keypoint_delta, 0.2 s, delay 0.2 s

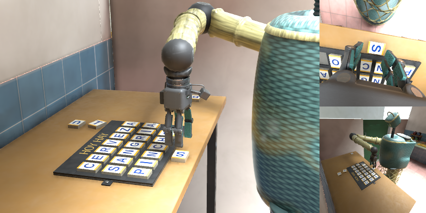R 41 450 1101, 0 100 1, -40 1 -92, 61. Base. Camera 508, -1 31 95, 100 3 0

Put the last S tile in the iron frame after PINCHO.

R502514490492500502510499495 B500500500
